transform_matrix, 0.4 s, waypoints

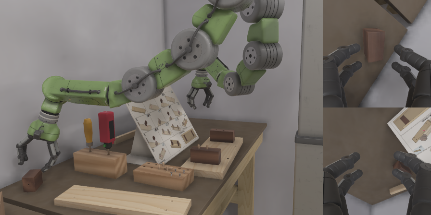R 421 -484 160, 11 -9 -99, 64 77 0, 58, tips 18 -37 147, 18 37 147, -18 37 147, -18 -37 146. L 704 290 83, 32 18 -93, 80 47 37, 58, tips 19 37 146, 18 -37 146, -18 -37 146, -18 37 147. Base. Camera -112 932 420, 46 -87 -17, -89 -46 -4
right matrix: -0.759 0.643 0.106 0.421 0.636 0.766 -0.092 -0.484 -0.140 -0.002 -0.990 0.160; gripper: 0.058; thumb: 0.018 -0.037 0.147; index: 0.018 0.037 0.147; middle: -0.018 0.037 0.147; ring: -0.018 -0.037 0.146
left matrix: -0.505 0.803 0.317 0.704 0.863 0.470 0.184 0.290 -0.001 0.366 -0.931 0.083; gripper: 0.058; thumb: 0.019 0.037 0.146; index: 0.018 -0.037 0.146; middle: -0.018 -0.037 0.146; ring: -0.018 0.037 0.147
base: 0.000 0.000 0.000

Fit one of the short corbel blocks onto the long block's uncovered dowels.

right matrix: -0.759 0.643 0.106 0.422 0.636 0.766 -0.091 -0.484 -0.140 -0.002 -0.990 0.160; gripper: 0.057; thumb: 0.018 -0.036 0.147; index: 0.018 0.036 0.146; middle: -0.018 0.037 0.146; ring: -0.018 -0.036 0.147
left matrix: -0.505 0.800 0.323 0.715 0.863 0.470 0.185 0.294 -0.004 0.372 -0.928 0.041; thumb: 0.018 0.036 0.147; ring: -0.018 0.036 0.147
